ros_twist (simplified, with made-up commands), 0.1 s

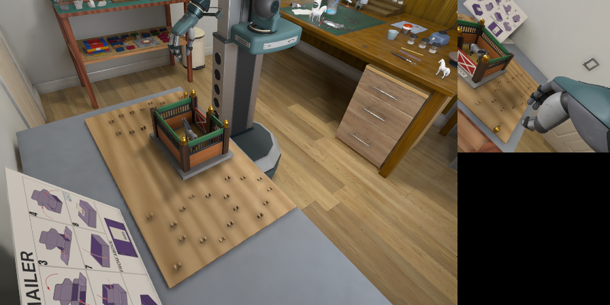R 116 -434 200, 1 -7 -100, 10 -99 7, 26, tips 15 26 125, 24 67 125, 6 67 126. Base. Camera 1011 -861 653, -56 43 -70, 56 83 6

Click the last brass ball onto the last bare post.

twist: {linear: {x: -0.003, y: -0.001, z: -0.055}, angular: {x: 0.00, y: 0.00, z: 0.00}}
gripper: {position: 0.026}
thumb: {thumb_x: 0.000, thumb_y: 0.000, thumb_z: 0.000}
index: {index_x: 0.000, index_y: -0.014, index_z: 0.000}
middle: {middle_x: 0.000, middle_y: 0.000, middle_z: 0.000}
cmd_vel: {linear: {x: 0.000, y: 0.000}, angular: {z: 0.00}}
